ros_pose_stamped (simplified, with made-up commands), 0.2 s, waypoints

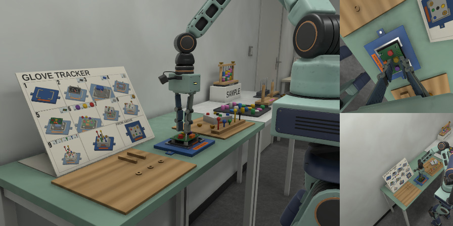R 433 -12 890, 0 1 -100, 98 -20 -1, 23. Base. Camera -53 812 1147, 54 -82 -22, -83 -55 1
pose: {position: {x: 0.4328, y: -0.0119, z: 0.8902}, orientation: {x: -0.775, y: -0.632, z: -0.001, w: 0.004}}
gripper: {position: 0.0231}
base: {forward: 0.0000, left: 0.0000, turn_left: 0.000}

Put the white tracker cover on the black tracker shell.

pose: {position: {x: 0.4341, y: -0.0266, z: 0.9193}, orientation: {x: -0.778, y: -0.628, z: -0.001, w: 0.004}}
gripper: {position: 0.0631}
base: {forward: 0.0000, left: -0.0001, turn_left: 0.000}
